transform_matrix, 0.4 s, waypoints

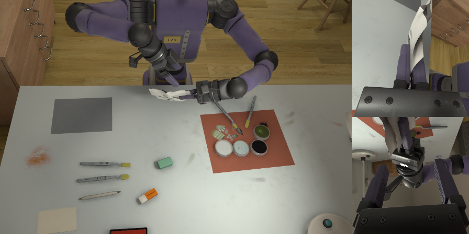R 363 -39 244, 11 61 -78, -98 18 0, 60. L 381 -11 161, -16 -89 -42, -91 -4 42, 2. Camera 983 -156 958, -54 12 -83, 8 99 9
right matrix: -0.135 -0.984 0.112 0.363 -0.771 0.175 0.612 -0.039 -0.623 -0.003 -0.783 0.244; gripper: 0.060
left matrix: 0.393 -0.906 -0.159 0.381 -0.450 -0.039 -0.892 -0.011 0.802 0.422 -0.423 0.161; gripper: 0.002

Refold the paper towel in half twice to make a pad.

right matrix: -0.137 -0.984 0.111 0.358 -0.757 0.176 0.629 -0.040 -0.639 0.002 -0.769 0.243
left matrix: -0.067 -0.985 -0.159 0.381 -0.418 0.173 -0.892 -0.011 0.906 0.007 -0.424 0.162; gripper: 0.000
